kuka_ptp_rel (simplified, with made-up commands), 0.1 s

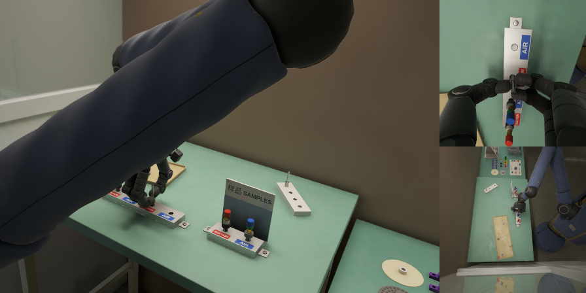R joints 22 132 -19 136 -66 31 -6, 379 -567 34, 1 0 -100, -69 72 0, 2, tips 0 -14 158, 15 13 160, -15 8 159. Torso joints 432. Base. Camera -394 -479 501, 88 -30 -37, -28 -95 9

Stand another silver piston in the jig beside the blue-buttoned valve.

PTP_REL {A1 -0.03, A2 -0.09, A3 -0.06, A4 0.05, A5 0.03, A6 -0.14, A7 0.05}
GRIP(0.0)
